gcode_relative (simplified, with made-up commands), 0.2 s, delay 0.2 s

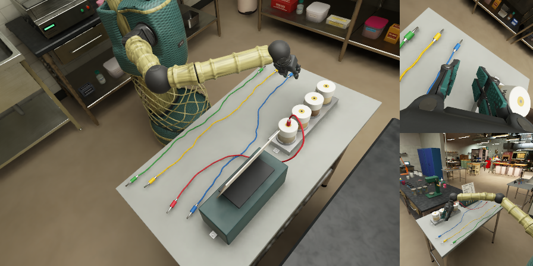R 909 -105 130, 13 54 -83, 99 -2 15, 40. Camera 1136 -1063 968, -41 45 -79, 85 51 -15

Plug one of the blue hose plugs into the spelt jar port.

G91 G1 X-9.0 Y28.1 Z-8.1 A7.8 B1.4 C-2.5 S39.6
